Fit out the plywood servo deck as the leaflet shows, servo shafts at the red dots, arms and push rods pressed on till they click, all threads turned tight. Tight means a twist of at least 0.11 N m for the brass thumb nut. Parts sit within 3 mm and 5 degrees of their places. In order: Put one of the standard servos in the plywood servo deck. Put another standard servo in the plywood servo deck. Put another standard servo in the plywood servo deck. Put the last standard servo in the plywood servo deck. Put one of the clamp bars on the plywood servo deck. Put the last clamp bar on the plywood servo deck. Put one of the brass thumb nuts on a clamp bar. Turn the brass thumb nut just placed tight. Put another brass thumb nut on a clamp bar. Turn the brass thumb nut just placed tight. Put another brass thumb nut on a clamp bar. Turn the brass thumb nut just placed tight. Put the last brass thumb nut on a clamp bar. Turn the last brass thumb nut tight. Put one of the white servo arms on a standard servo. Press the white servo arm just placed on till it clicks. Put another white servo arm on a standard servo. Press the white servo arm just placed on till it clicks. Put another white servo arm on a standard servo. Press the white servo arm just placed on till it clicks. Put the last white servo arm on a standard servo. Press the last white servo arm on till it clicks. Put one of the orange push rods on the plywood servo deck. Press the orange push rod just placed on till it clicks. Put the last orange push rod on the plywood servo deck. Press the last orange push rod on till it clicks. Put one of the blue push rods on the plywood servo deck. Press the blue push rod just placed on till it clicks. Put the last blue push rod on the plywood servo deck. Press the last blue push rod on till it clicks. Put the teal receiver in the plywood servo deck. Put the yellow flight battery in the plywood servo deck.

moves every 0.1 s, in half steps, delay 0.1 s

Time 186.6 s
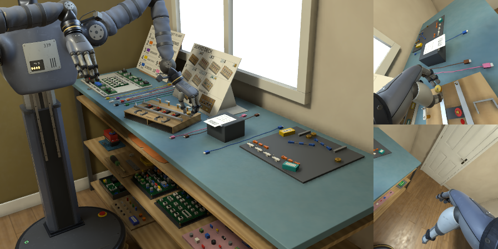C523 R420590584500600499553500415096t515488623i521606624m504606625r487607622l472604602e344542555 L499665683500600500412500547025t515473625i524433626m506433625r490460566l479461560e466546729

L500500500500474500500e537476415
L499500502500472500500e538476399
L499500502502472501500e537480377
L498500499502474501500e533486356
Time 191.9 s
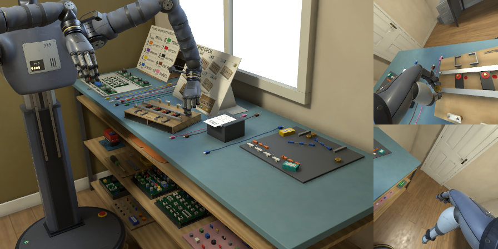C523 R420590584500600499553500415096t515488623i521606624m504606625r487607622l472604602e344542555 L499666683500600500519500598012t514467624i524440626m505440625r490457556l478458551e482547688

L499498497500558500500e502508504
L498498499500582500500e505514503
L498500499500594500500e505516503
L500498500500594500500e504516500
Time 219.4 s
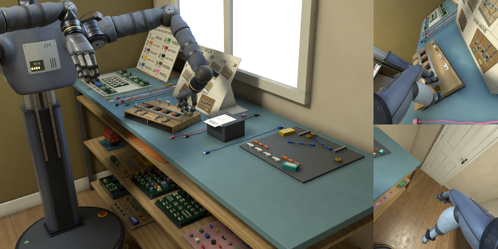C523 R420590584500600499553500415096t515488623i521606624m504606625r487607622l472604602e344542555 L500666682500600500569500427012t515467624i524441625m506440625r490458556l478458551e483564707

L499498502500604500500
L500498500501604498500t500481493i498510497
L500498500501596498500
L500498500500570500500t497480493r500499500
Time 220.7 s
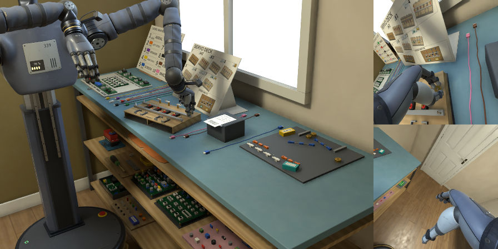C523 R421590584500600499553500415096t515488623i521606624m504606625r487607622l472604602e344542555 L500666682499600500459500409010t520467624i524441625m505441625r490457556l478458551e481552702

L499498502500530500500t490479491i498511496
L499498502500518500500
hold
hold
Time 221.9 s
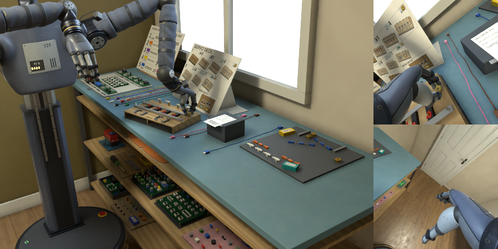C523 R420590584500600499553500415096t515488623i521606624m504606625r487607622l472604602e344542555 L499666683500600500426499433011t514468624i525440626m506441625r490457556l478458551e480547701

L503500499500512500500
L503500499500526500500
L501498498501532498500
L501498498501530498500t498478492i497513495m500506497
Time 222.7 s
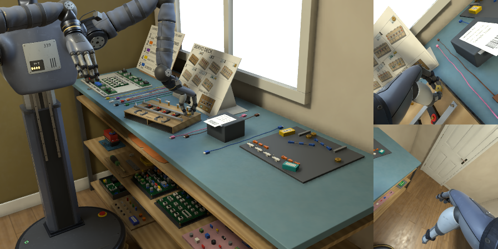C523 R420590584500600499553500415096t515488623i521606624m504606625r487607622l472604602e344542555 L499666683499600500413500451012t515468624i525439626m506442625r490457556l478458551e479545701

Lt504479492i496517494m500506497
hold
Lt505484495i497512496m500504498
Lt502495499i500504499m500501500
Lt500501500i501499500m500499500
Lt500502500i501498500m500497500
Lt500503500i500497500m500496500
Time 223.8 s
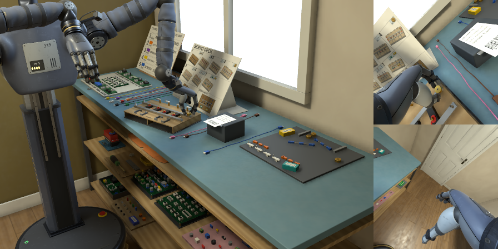C523 R420590584500600499553500415096t515488623i521606624m504606625r487607622l472604602e344542555 L500666683500600500412500452020t509471624i525435626m506437624r490457557l478459551e479545701

Lt503501501m500498501r500500504l501501504
Lr500500504l500500503
Lt501499500m500501500r500500502l500500502
Lr500500502
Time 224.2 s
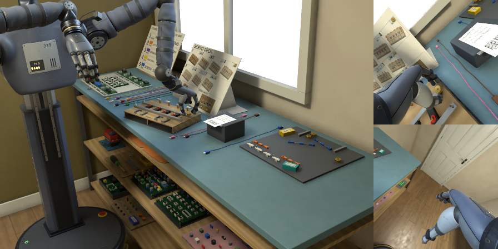C523 R420590584500600499553500415096t515488623i521606624m504606625r487607622l472604602e344542555 L499666683500600500412500452030t514476625i524430626m506430625r490458563l478460557e479545701

hold
Lr500501501l501500501
Lr500501501
hold
Lr500500501l500500501
Lr500500501
hold
L502500501
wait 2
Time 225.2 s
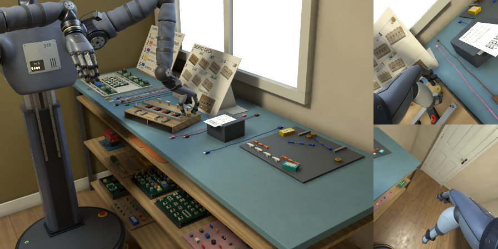C523 R420590584500600499553500415096t515488623i521606624m504606625r487607622l472604602e344542555 L500666683500600500412500452030t515476624i524430626m506430625r490460566l479461560e479545701

L498492499
L500484500
L502470501500496500500e489464484
L501458503500490500500e483452478
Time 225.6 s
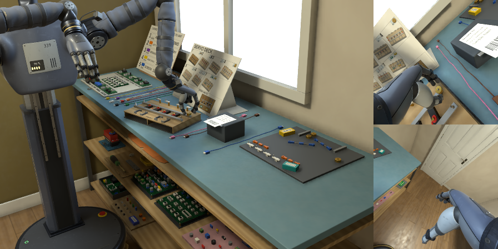C523 R421590584500600499553500415096t515488623i521606624m504606625r487607622l472604602e344542555 L500664683500600500412500452030t515476624i524430626m506430625r490460566l479461560e479543701

L503454502500478500500
L509456505502464501500
L513464510502450501500
L516472512500438500500
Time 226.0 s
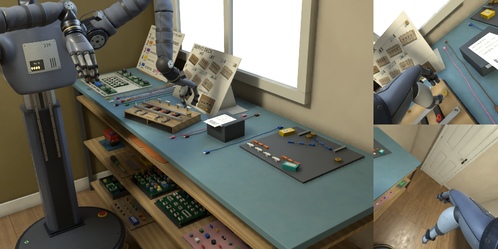C523 R420590584500600499553500415096t515488623i521606624m504606625r487607622l472604602e344542555 L501655684499600500421500438030t515476624i524430626m506430625r490460566l479461560e475534696

L516480512500430500500
L517482510500428500500e504506493
L516484512502428501500
L516482512502428501500
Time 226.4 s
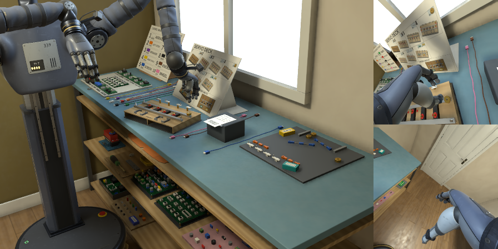C523 R420590584500600499553500415096t515488623i521606624m504606625r487607622l472604602e344542555 L504650686500600500460500408030t515476624i524430626m506430625r490460566l479461560e474532695

L514484511500426500500
L516484512500426500500
L515484514499428502500
L515484514499428502500
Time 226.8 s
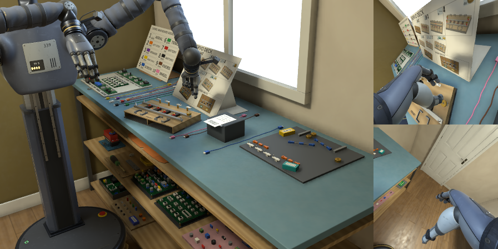C523 R420590584500600499553500415096t515488623i521606624m504606625r487607622l472604602e344542555 L508647689500600500514500401030t515476624i524430626m506430625r490460566l479461560e476536697

L516484512500428500500
L516484512501430498500
L514484511500436500500
L513486510500446500500
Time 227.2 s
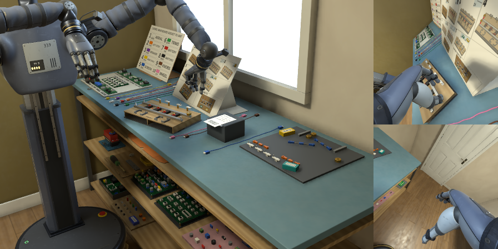C523 R420590584500600499553500415096t515488623i521606624m504606625r487607622l472604602e344542555 L511643691500600500562500422030t515476624i524430626m506430625r490460566l479461560e478541701

L510490506500462500500
L504494505500476500500
L502498501500488500500
hold
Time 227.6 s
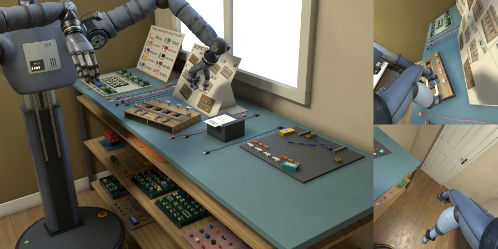C523 R421590584500600499553500415096t515488623i521606624m504606625r487607622l472604602e344542555 L513641693500600500583500445030t515476624i524430626m506430625r490460566l479461560e479544703

hold
hold
B501500500
B506500500
B513500500
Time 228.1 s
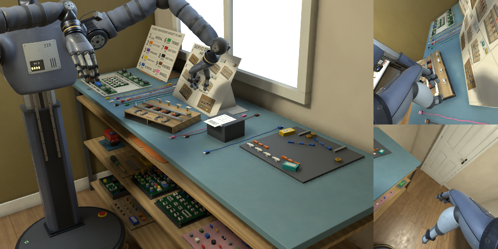C523 R421590584500600499553500415096t515488623i521606624m504606625r487607622l472604602e344542555 L514641693500600500584500446030t515476624i524430626m506430625r490460566l479461560e479545703

B521500500
B528500500
L502500497 B535500501
B540500501
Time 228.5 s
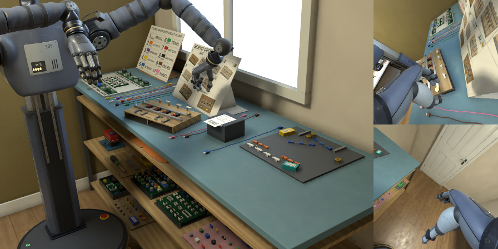C523 R425590577500600499553499415096t515488623i521606624m504606625r487607622l472604602e348542548 L518641686500600499584500446030t515476624i524430626m506430625r490460566l479461560e483545696

B546500501
B552500500
B557500500
B561500500
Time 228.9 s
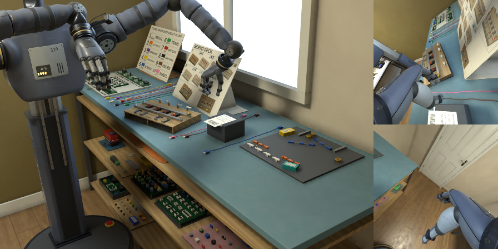C523 R435590561500600499553499415096t515488623i521606624m504606625r487607622l472604602e358542531 L528641670500600499584500446030t515476624i524430626m506430625r490460566l479461560e493545680

B565500500
B568500500
B570500500
B572500500
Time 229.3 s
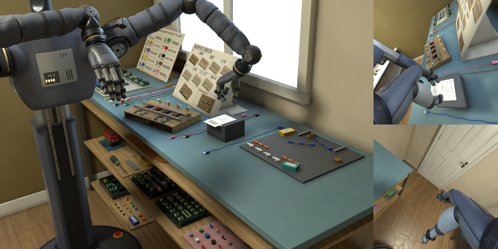C523 R448590540500600499553500415096t515488623i521606624m504606625r487607622l472604602e373542508 L541641649500600500584500446030t515476624i524430626m506430625r490460566l479461560e508545656

B574500500
B574500501
B573500501
B572500500
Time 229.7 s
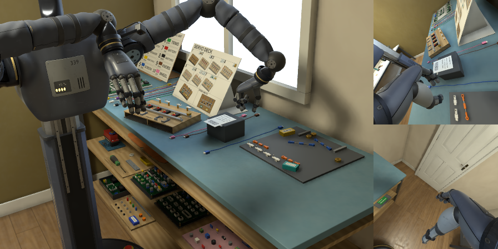C523 R466590510500600499553500415096t515488623i521606624m504606625r487607622l472604602e389542481 L559641619500600500584500446030t515476624i524430626m506430625r490460566l479461560e524545630

B570500500
B568500500
B565500500
B561500500
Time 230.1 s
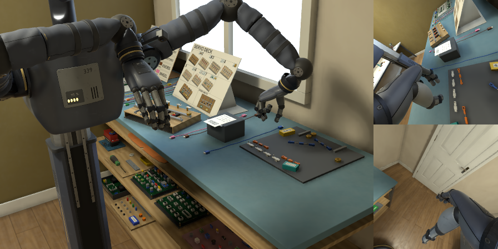C523 R482590484500600499553500415096t515488623i521606624m504606625r487607622l472604602e405542455 L575641594500600500584500446030t515476624i524430626m506430625r490460566l479461560e540545604

B556500500
B551500500
B546500500
B540500500
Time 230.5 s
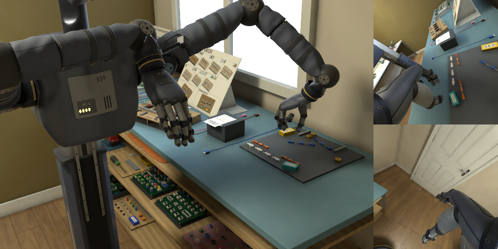C523 R495590463500600500553500415096t515488623i521606624m504606625r487607622l472604602e418542435 L588641573499600500584500446030t515476624i524430626m506430625r490460566l479461560e553545583

B534500500
B527500500
B520500500
B513500500
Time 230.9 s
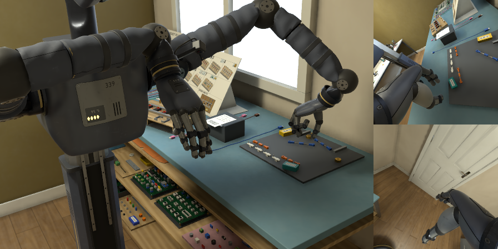C523 R503590451500600500553500415096t515488623i521606624m504606625r487607622l472604602e426542422 L596641561499600500584500446030t515476624i524430626m506430625r490460566l479461560e561545570

B506500500
hold
hold
L502500504500492500500
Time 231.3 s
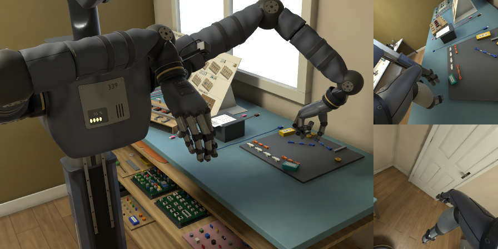C523 R505590448500600500553500415096t515488623i521606624m504606625r487607622l472604602e428542419 L598641557500600500584500446030t515476624i524430626m506430625r490460566l479461560e563545567

L507502504500482500500
L513506506500466500500
L517508510500452500500
L518508513500440500500
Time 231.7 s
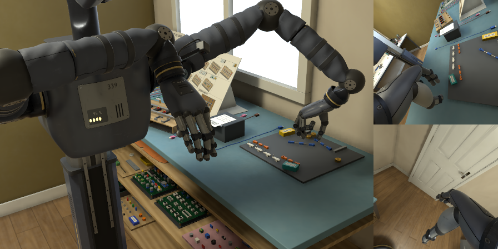C523 R505590448500600499553500415096t515488623i521606624m504606625r487607622l472604602e428542419 L599641558500600500591500458030t515476624i524430626m506430625r490460566l479461560e564547569

L518510516500432500500
L520510517501426498500
L519512514501426498500
L519512514500426500500
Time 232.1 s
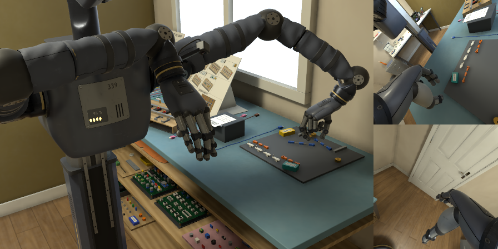C523 R505590448500600499553500415096t515488623i521606624m504606625r487607622l472604602e428542419 L604643561500600500600500506030t515476624i524430626m506430625r490460566l479461560e565555573

L519510514500426500500
L521510515500426500500
L521510515499426497500
L519510514499426497500
